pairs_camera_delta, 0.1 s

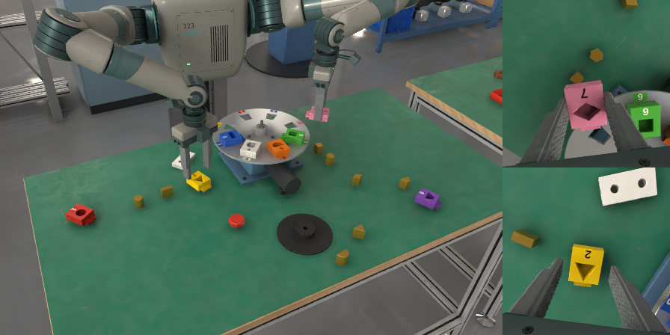R -160 5 1352, -3 79 61, 70 -42 58, 66. L 213 -172 1424, -1 79 61, -28 58 -76, 48. Base. Camera 1717, 2 -79 -61

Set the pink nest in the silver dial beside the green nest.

R: position x=+0 y=+0 z=+0 rotation rx=+0.0 ry=+0.1 rz=+0.0 | L: position x=-52 y=-14 z=-2 rotation rx=+1.0 ry=-20.9 rz=-15.4 grip=-10 | base forward=+0 left=+0 turn_left=+0.0
